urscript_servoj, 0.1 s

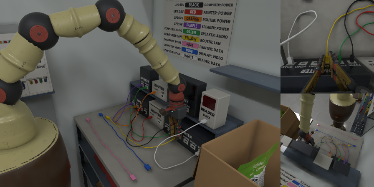R joints 10 40 27 73 1 35 -12, 705 -119 56, 7 0 -100, -1 100 0, 14. Torso joints 392. Base. Camera 85 -756 660, 50 77 -40, 84 -54 0
servoj([0.1813, 0.7052, 0.4735, 1.2760, 0.0212, 0.6176, -0.2067])
rq_move(228)
set_torso([0.392])
set_base([0.000, 0.000, 0.0000])

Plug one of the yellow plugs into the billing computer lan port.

servoj([0.1813, 0.7014, 0.4760, 1.2795, 0.0177, 0.6084, -0.1981])
rq_move(242)
